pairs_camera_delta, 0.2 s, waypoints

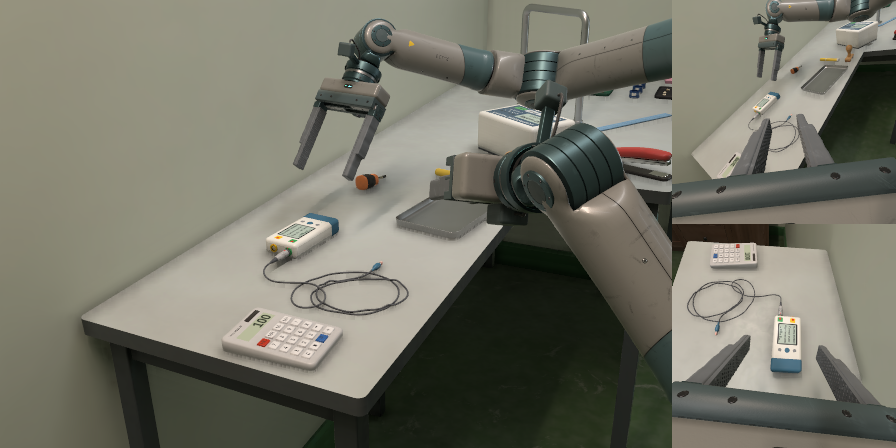R -21 -103 1330, -37 92 -16, -79 -22 58, 104. L 150 -40 913, -24 3 97, 97 8 24, 40. Camera 1354, -5 -92 -39

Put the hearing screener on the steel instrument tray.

R: position x=-36 y=+52 z=-10 rotation rx=+6.0 ry=-1.2 rz=-5.6 | L: position x=-8 y=-15 z=+55 rotation rx=-7.3 ry=+2.8 rz=+1.9
